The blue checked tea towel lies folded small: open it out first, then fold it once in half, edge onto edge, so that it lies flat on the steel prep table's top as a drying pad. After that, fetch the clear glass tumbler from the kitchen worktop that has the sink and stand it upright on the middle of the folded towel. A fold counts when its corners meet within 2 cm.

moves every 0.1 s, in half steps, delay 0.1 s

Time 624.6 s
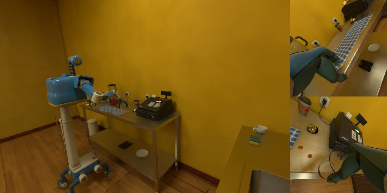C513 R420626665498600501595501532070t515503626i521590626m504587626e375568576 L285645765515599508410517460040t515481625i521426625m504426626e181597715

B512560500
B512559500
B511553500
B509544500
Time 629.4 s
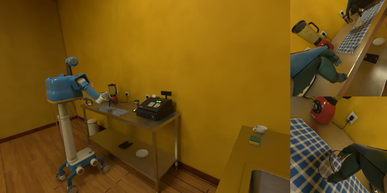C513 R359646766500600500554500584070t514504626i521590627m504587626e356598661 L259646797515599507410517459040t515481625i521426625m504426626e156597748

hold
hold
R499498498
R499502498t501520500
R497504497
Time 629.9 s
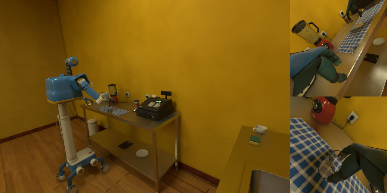C513 R359647766500600500554500584070t514504626i521590627m504587626e355598661 L259646797515599507410517459040t515481625i521426625m504426626e156597748

R497504497
R499504498
R499504498
R499504498
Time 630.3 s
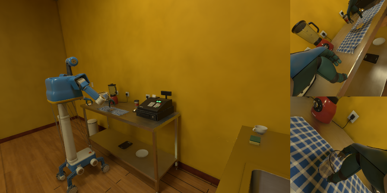C513 R359649766500600500554500584069t515504625i521590627m504586626e355599661 L259646797515599507410517459040t515481625i521426625m504426626e156597748

R499504498
R499504498
R499496498
R499494498
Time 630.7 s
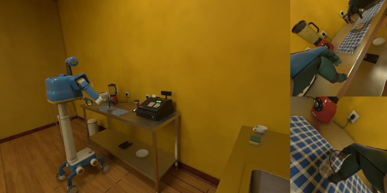C513 R359650766500600501554499584069t515504625i521590627m504586626e354599661 L259646797516599507410517459040t515481625i521426625m504426626e156597748

hold
hold
hold
hold
R499498496t502518501i500488501m500492499
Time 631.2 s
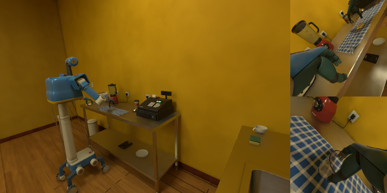C513 R359650766500600500554500584069t515504625i521590627m504586626e354599661 L259646797515599507410517459040t515481625i521426625m504426626e156597748

R497498499t501508501i500495501m500496500
Rt500499500i500501500m500501500
Rt499498500i500502500m500503500
Rt499497501i500503501m500505500
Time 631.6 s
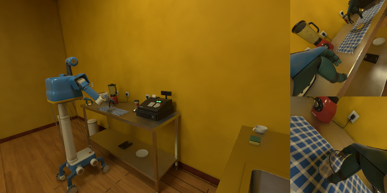C513 R359650766500600501554500584074t515501625i521592627m504587626e354599661 L259646797516599507410517459040t515481625i521426625m504426626e156597748

Rt500491499i500509499m500517499
Rt501489497i500510497m500518499
Rt501490497i500508497m500513499
Rt501492497i500508497
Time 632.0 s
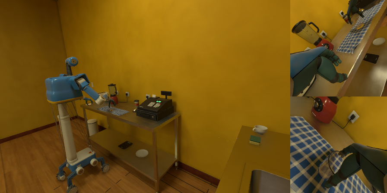C513 R359650766500600501554500584096t515490624i521601626m504604626e354599661 L259646797516599507410517459040t515481625i521426625m504426626e156597748

Rt500498499i500505498
Rt500501501i500503499
hold
Rt500502501
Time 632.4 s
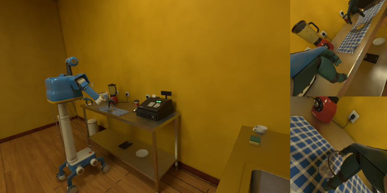C513 R359650766500600500554500584096t515486622i521604625m504606625e354599661 L259646797515599507410517459040t515481625i521426625m504426626e156597748

hold
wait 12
R499496498
R499486498
R499474498
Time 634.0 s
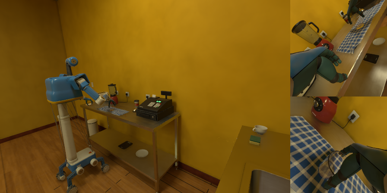C513 R359650766500600500554500584096t515488623i521605624m504606625e354599661 L259646797516599507410517459040t515481625i521426625m504426626e156597748

R499462496
R499452496
R504446492
R509444482
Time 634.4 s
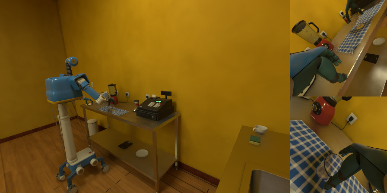C513 R359644766500600501554500584096t515488623i521605624m504606625e356598661 L259646797516599507410517459040t515481625i521426625m504426626e156597748

R517450464
R528456446
R536464428
R545468415
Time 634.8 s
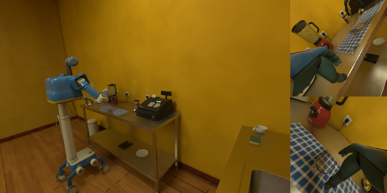C513 R363632759500600500554500584096t515488623i521605624m504606625e360592655 L259646797516599507410517459040t515481625i521426625m504426626e156597748

R549470409
R548470412e510434412
R543472417
R536476428
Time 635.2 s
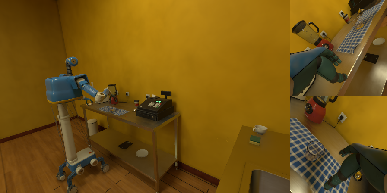C513 R373626740500600501554500584096t515488623i521605624m504606625e362581635 L259646797516599507410517459040t515481625i521426625m504426626e156597748

R528482446
R517488464
R509492482
hold
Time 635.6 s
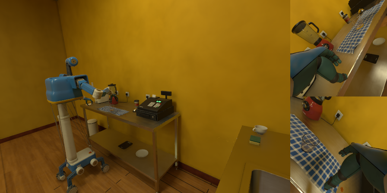C513 R379622728500600501554500584096t515488623i521605624m504606625e362570624 L259645797515599507410517459040t515481625i521426625m504426626e156597748

hold
hold
R497498499
hold
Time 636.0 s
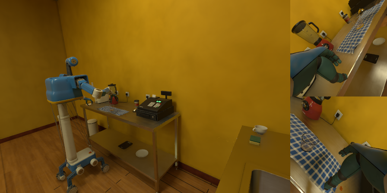C513 R380622728499600501554500584096t515488623i521605624m504606625e361569623 L259646797515599507410517459040t515481625i521426625m504426626e156597748

R497500499
hold
hold
R497496499
hold
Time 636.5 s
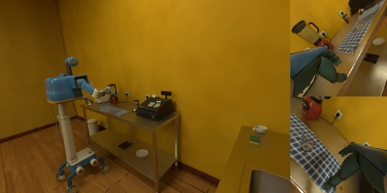C513 R380622728500600500554500584096t515488623i521605624m504606625e361570623 L259646797515599507410517459040t515481625i521426625m504426626e156597748

hold
hold
hold
hold
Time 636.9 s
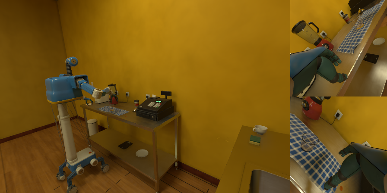C513 R380622728500600500554500584096t515488623i521605624m504606625e361570623 L259646797515599507410517459040t515481625i521426625m504426626e156597748

hold
hold
hold
hold
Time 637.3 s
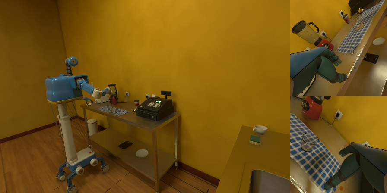C513 R380622728500600500554500584096t515488623i521605624m504606625e361570623 L259646797515599507410517459040t515481625i521426625m504426626e156597748

done
